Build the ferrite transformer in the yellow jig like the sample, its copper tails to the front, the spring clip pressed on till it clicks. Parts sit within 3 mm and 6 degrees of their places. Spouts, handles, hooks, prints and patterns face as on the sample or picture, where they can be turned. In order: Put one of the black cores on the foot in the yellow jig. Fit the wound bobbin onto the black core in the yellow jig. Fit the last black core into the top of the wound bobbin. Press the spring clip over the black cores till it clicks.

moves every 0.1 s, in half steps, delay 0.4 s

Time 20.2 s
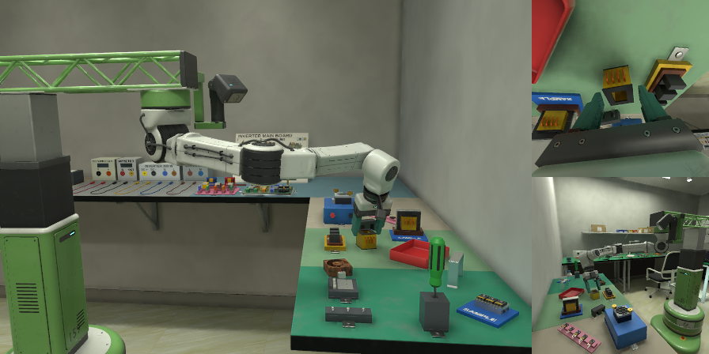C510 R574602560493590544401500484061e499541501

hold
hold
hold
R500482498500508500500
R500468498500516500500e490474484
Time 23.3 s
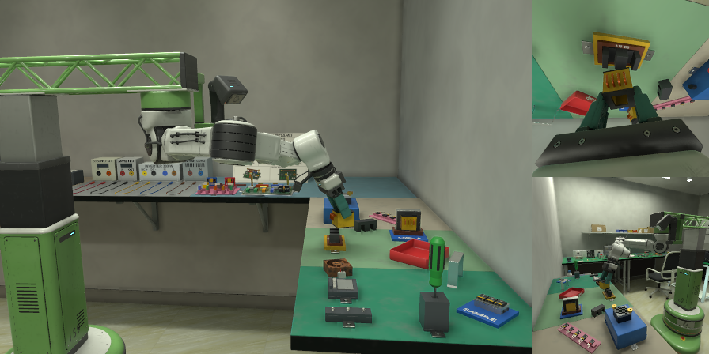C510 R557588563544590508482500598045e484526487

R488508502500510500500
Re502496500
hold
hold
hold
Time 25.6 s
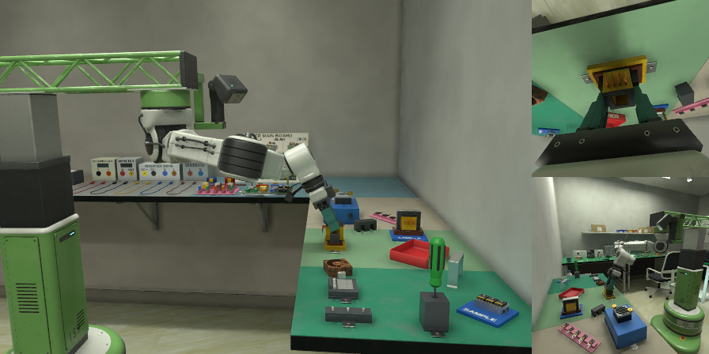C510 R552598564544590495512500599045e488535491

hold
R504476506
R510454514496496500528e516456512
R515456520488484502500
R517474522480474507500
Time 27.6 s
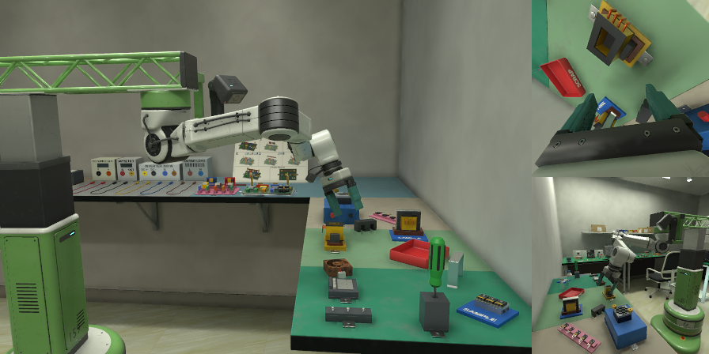C510 R565591580533592476441539571085e509514518

R519502524484468516500
R517502526486468516500
R517502526488468518500
R517504524488468518500
R517506524488468518500
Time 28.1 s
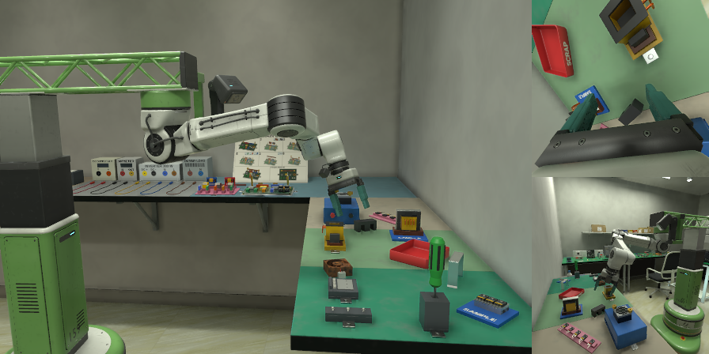C510 R570592587527592472418537544085e514513529

R517506524488466518500
R519504526490466518500
R519504526492466518500e509504544
R517506524492468518500e509510544
R517508524493468520500e507516542
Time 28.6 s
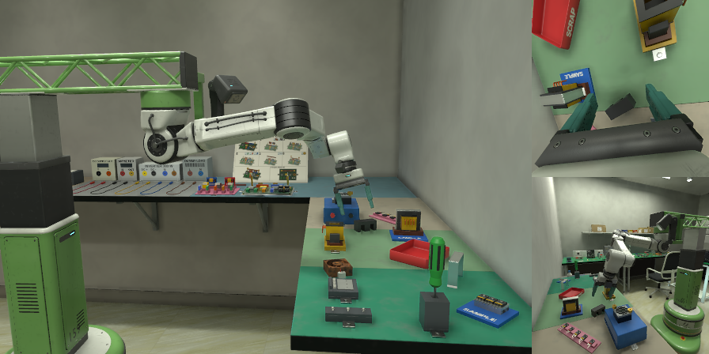C510 R575594593520593469404525513085e518515540

R517510524495468520500e507520542
R517514522496474514500e505518536
R516518518498482508500
R510514510498492504500
hold
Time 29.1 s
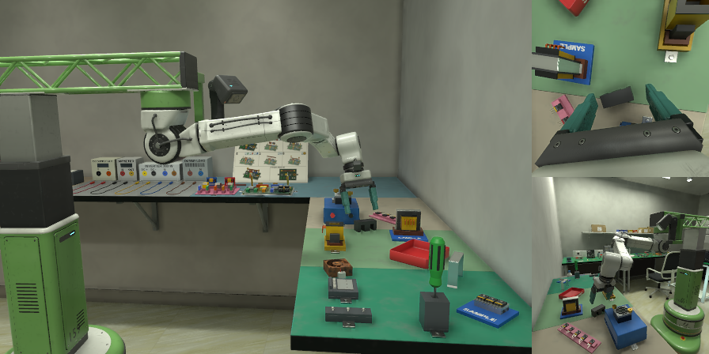C510 R579596600512594467402506482085e521519552

hold
R500498500
R500502500
R502518498
R502534496
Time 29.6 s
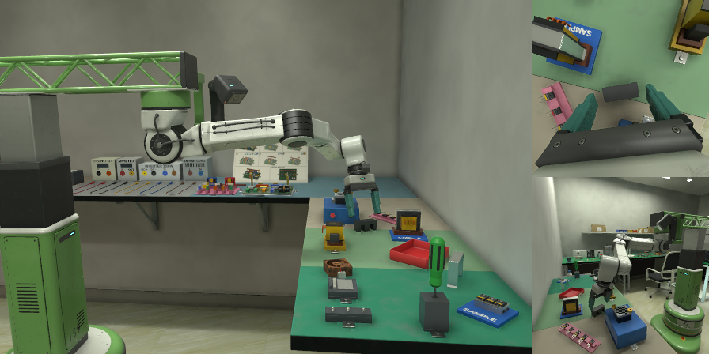C510 R582599603510594466404500471085e522523559

R502542494
R502538494502498500474
R500526496
R500510498500500500500
hold
hold
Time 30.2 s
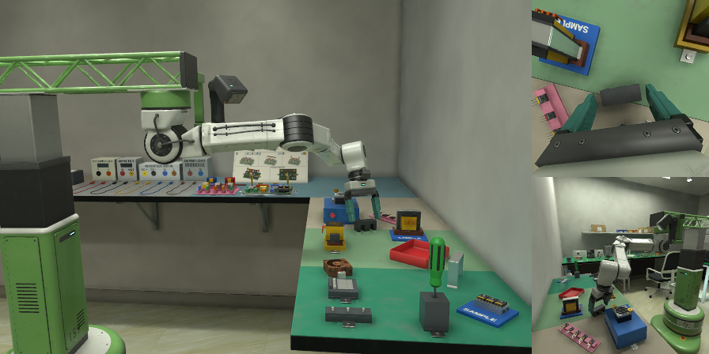C510 R583605602510594467404500471085e522527559

hold
hold
hold
hold
R498478496500496500500e498480490
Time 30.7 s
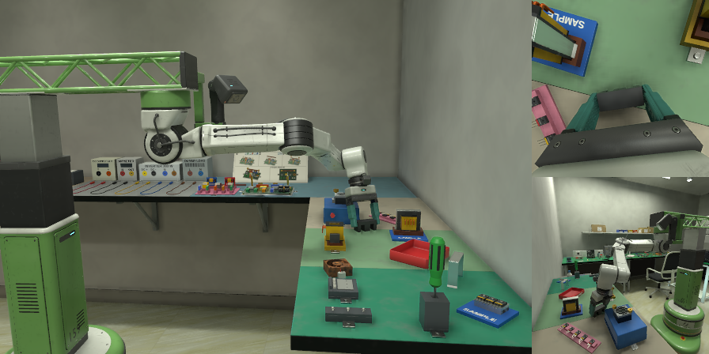C510 R583608601510594467404500471070e522529558

R496456492500488500500e498462482
R488446484500478500500
R479452475500470500500
R475458467500466500500
R471466463500464500500
R467472461500464500500
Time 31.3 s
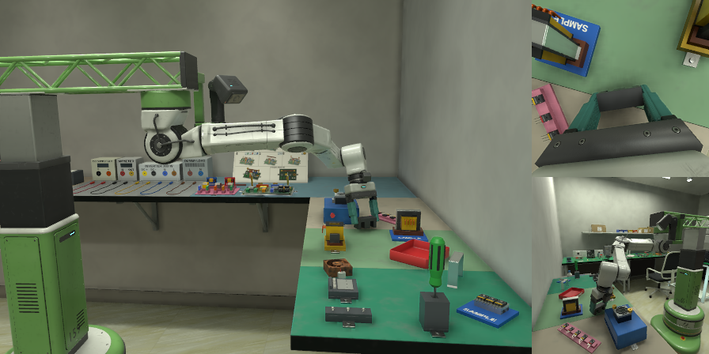C510 R582604601512594467406500467069e522525557

R465476457500464500500e474464429
R467480457500464500500e470464431
R465482457500464500500
R465482457500466502500
R465480457500466500500
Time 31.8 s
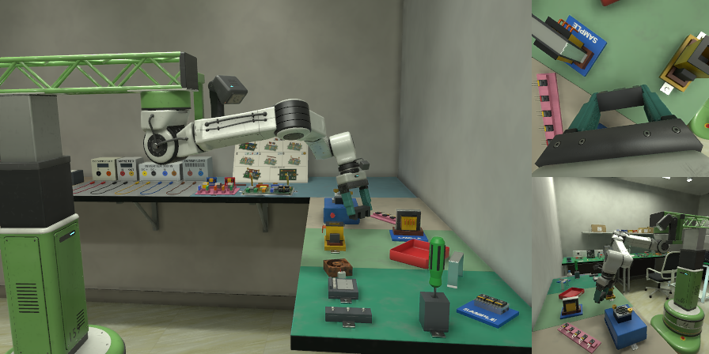C510 R575594592521594473420501440069e518515539

R465482459500464500500
R463482457500464500500
R465482457500464500500
R463486459500464500500e450494435
R463492459500464502500e450516433
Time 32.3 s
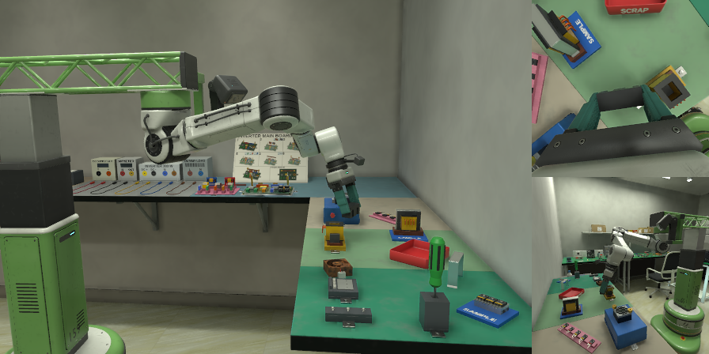C510 R566589581529594481444501417069e509507520

R465498459500466500500
R471510465500476500500
R479518477500486500500
R490516488
R496506496500498500500
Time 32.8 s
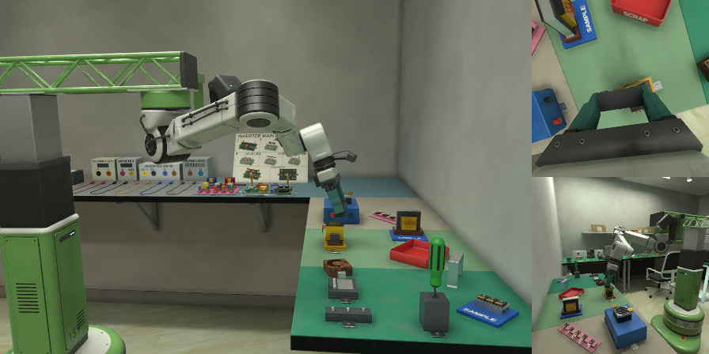C510 R556586569534594492476501403069e496506502

hold
hold
R500504500
R500510500
R500514500
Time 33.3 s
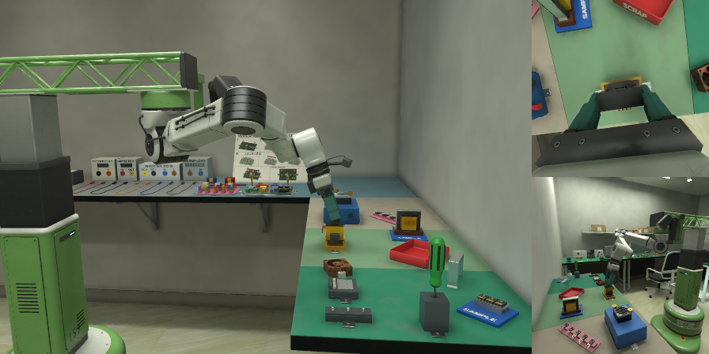C510 R552589564534594497488501401069e489509495

R500516500
R500522500
R500524500
R498518500
R500510500
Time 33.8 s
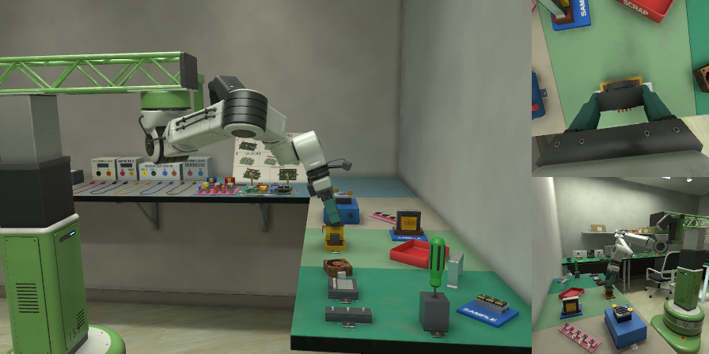C510 R552592564534594497488501401069e490510495

R500504500
hold
hold
hold
R498500500500500500511
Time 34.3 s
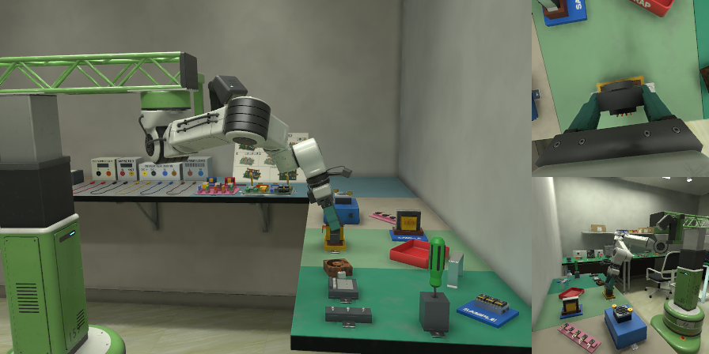C510 R552597564534594497488501401069e491515495

hold
hold
R500500500
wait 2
R504472496
R510444488500502500509
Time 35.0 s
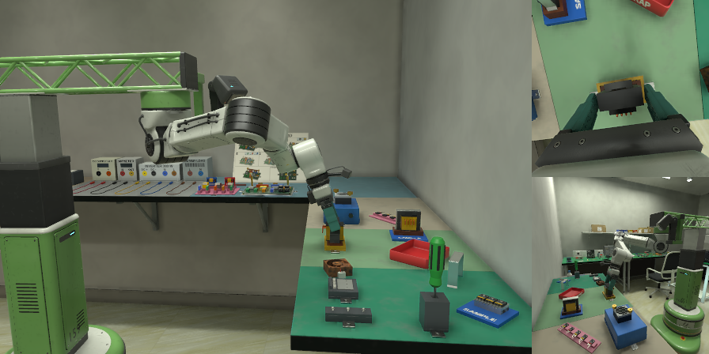C510 R552597564534594496488500401080e491515495

R531438463498508498500
R554450437498512496500e478466491
R568472420500514494500e482484490
R574490414500516494500
R576502412498518494500
R576504412498518494500
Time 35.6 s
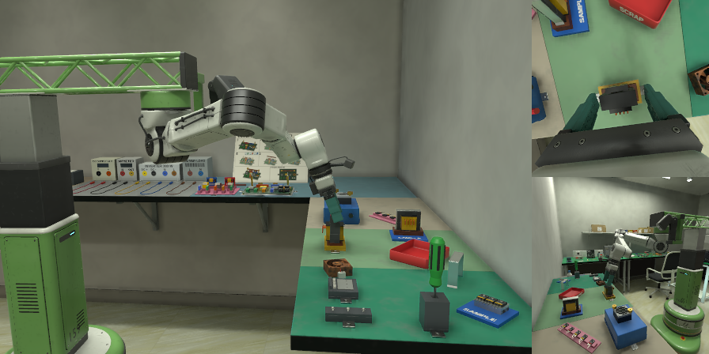C510 R555588560535594495486500401084e489509494

R574506412498516494500
R576506412498516494500e514518506
R576506414496518494500
R574506414496518494500
R574506412496516494500
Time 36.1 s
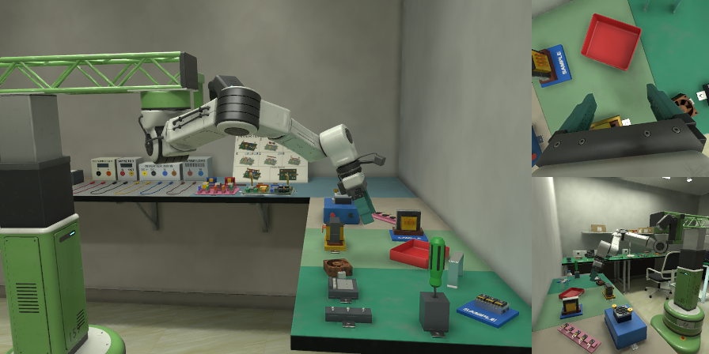C510 R574585538538592489471500404089e486510492

R576506412496516492500
R576510414496516492500e537532531
R572514416498516494500e541534539
R558516435498512496500
R541522455498506498500
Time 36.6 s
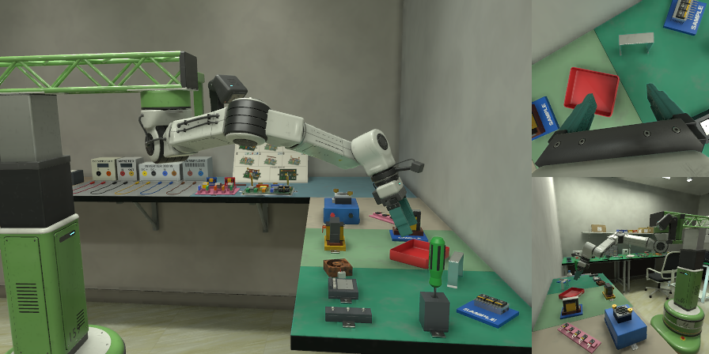C510 R594587514540590481457500410089e492516495

R521516477498502498500
hold
hold
hold
hold
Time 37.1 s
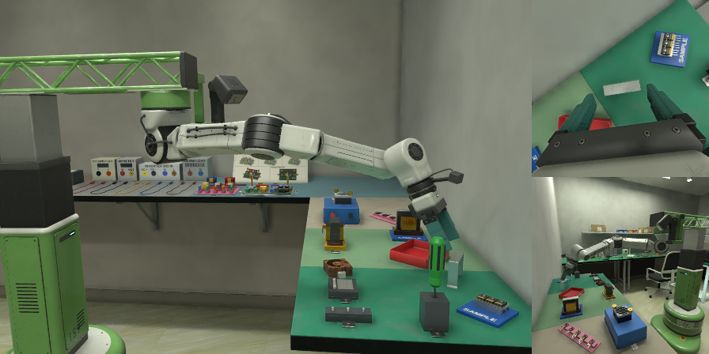C510 R610591495540588475447500415089e502525504

hold
R504518498
R508536496
R510544496
R508536496500500500474
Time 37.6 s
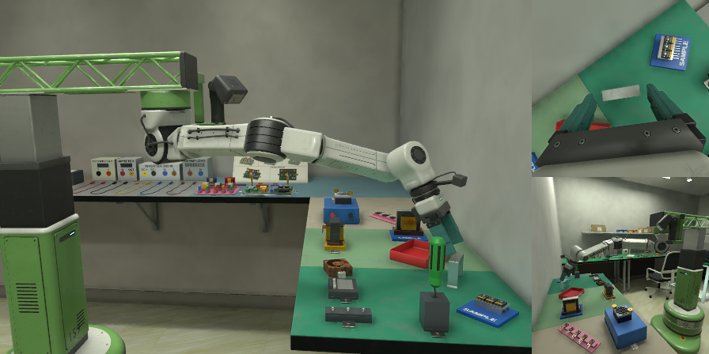C510 R611592494541587474446500416089e502526505

R506522496
R502510498
hold
hold
R500498500
